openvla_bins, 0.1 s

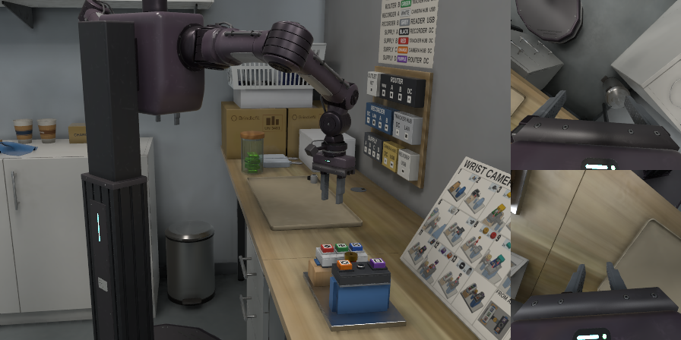R 210 75 1415, 0 97 25, -69 -18 70, 39. L -356 -201 2082, -1 97 24, -74 -17 65, 110. Base. Camera 1284, 0 -97 -24

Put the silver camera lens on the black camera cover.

130 125 146 128 120 125 90 128 128 128 128 128 128 255 128 128 128
